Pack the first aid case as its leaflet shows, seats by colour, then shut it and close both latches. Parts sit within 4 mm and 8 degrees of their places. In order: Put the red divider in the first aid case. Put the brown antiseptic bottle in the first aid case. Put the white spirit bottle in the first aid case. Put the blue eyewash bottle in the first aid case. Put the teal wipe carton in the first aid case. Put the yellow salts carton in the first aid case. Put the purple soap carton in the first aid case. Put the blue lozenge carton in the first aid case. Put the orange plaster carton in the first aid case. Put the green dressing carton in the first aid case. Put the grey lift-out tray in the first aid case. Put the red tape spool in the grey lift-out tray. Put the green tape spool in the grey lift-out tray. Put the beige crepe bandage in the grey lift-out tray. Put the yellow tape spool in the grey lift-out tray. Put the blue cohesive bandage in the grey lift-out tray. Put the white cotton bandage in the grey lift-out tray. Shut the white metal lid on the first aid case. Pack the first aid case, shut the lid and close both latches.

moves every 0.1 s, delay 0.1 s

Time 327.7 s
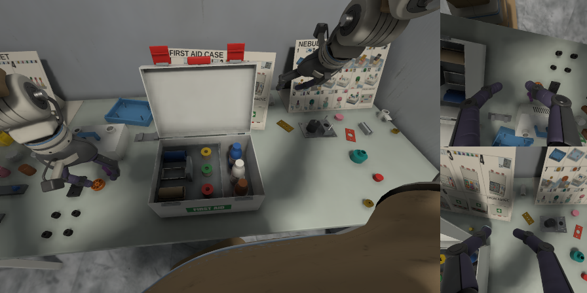C552 R555574361495584554600503505037t500452646i500506646e608503309 L426598299500600500405500469040t500529646i500472647e397509259

B503459511
B502468509
B501478506
B500488503
hold
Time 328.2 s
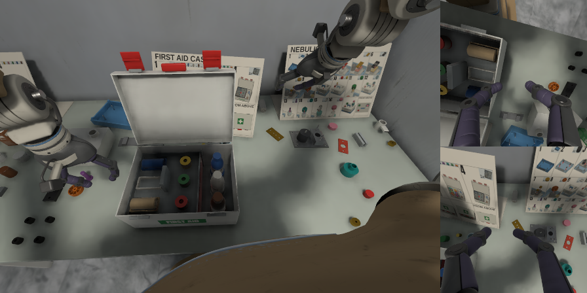C552 R555574360495584554600503505037t500452646i500506646e606502307 L426598299500600500405500469040t500529646i500472647e394509258

hold
hold
hold
hold
hold
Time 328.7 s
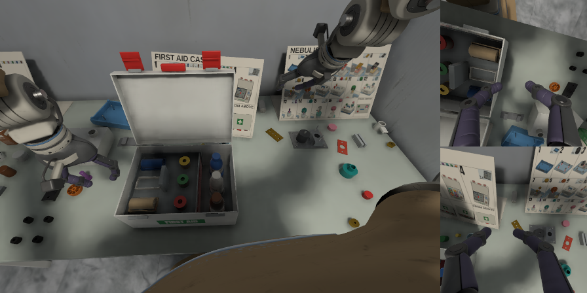C552 R556574361495584554600502505037t500452646i500506646e608503308 L427598299500600500405500469040t500529646i500472647e395509259

hold
R499500499t500504500i500503500
R501511507t500519500i500522501
R504523515
R505534523
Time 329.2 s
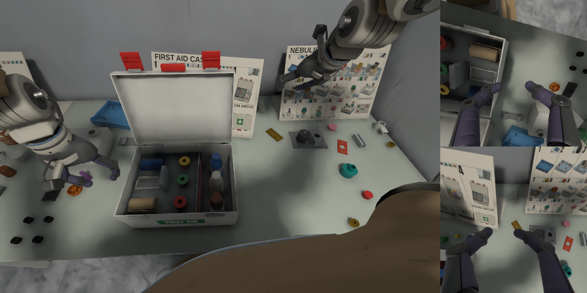C552 R556577363495584554600502505036t500463646i500516647e608506310 L427598299500600500405500469040t500529646i500472647e395509260

R505540528e500534518
R505543532e500541519
R504541533t500501500e496537517
R502538534e493533515
R501534533
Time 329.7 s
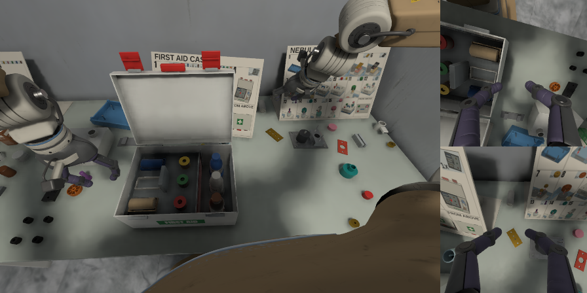C552 R558599379496584553600502505040t500471646i500528647e605523319 L427598299500600500405500469040t500529646i500472647e395509259

R501528528
R499520521502499500500
R499510511
R499502503
hold
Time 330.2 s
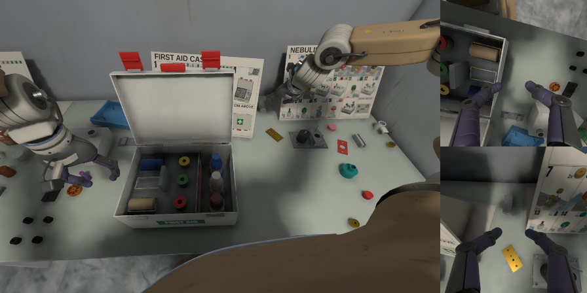C552 R558611391496584554600502505040t500471646i500528647e601529322 L427598299500600500405500469040t500529646i500472647e395508259

hold
R494508509500501500500
R490518519
R488523523500501500500
R489522522
